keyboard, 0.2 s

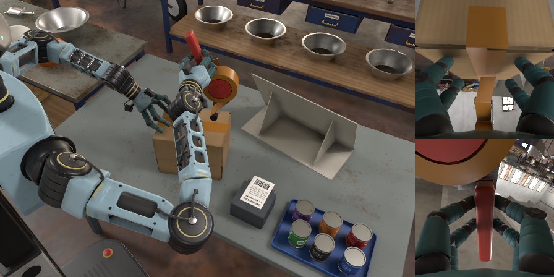R -29 592 873, 17 1 99, -92 36 15, 15, tips 18 -15 130, 19 16 130, -19 16 130, -19 -15 131. L -155 844 892, 70 71 -12, 17 0 99, 82, tips 18 48 132, 19 -50 132, -19 -40 133, -19 40 133. Base. Camera 1839, -1 73 68, 100 1 0

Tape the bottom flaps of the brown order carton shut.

R> a8 r20 w1 k1 l5 x15 L> r2 x70 thumb 0 -14 -4 index 0 16 -7 middle 0 16 -7 ring 0 -17 -7
